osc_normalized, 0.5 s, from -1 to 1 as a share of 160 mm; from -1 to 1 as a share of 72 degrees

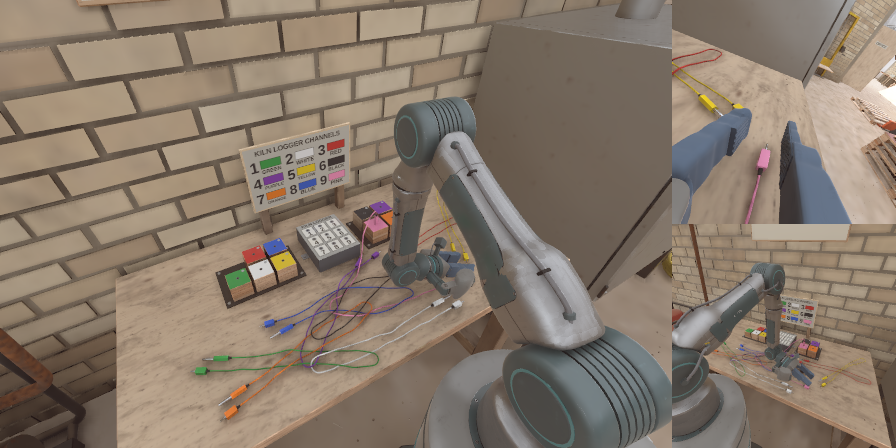R 377 -318 60, -21 -90 -38, -98 18 11, 41. Base. Camera 45 324 760, 66 -40 -64, -54 -84 -3

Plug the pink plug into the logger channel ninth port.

[0.004, 0.038, -0.073, 0.001, 0.001, 0.007, 0.53, 0.000, 0.000, 0.000]
